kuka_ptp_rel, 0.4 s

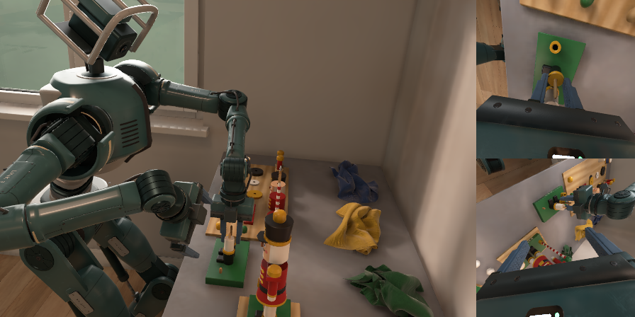R joints 132 100 -126 126 -63 65 -145, 356 -284 978, 26 63 -73, 10 73 67, 110. L joints 86 1 -104 86 87 -76 -6, 403 -70 809, 0 0 -100, 100 -2 0, 30. Torso joints 346. Base. Camera 500 -1062 1501, -8 91 -41, 99 11 5

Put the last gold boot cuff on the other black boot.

L: PTP_REL {A1 -0.20, A2 -0.06, A3 -0.14, A4 -0.14, A5 -0.16, A6 0.19, A7 -0.08}
L: GRIP(41.7)
